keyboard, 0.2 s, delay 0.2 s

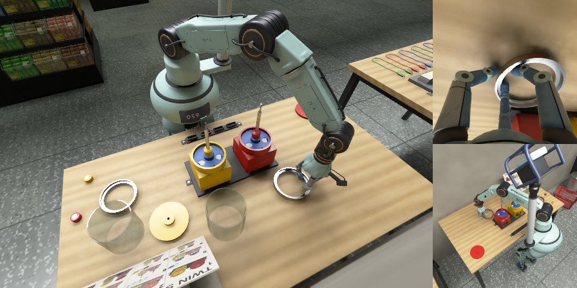R 317 702 409, -6 100 1, -99 -6 -10, 27, tips 0 -22 146, 18 10 147, -19 11 146. Base. Camera 718, -2 76 65, 100 3 0

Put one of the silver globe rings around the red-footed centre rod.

> x13 thumb 0 3 0 index -3 -2 0 middle 2 -1 0
